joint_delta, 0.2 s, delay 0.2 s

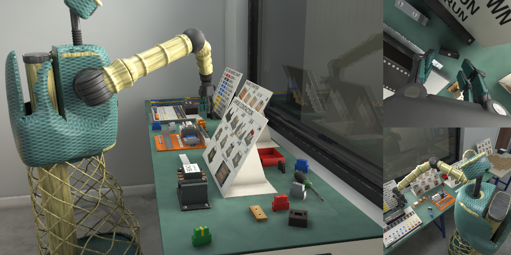R joints 112 -5 51 72 128 62 52, 802 208 63, 0 0 -100, 13 -99 0, 61. Torso joints 620. Base. Camera -172 -1756 565, 39 88 -27, 91 -41 -3

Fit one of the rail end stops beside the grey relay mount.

R483497494496491490496475 B500500500
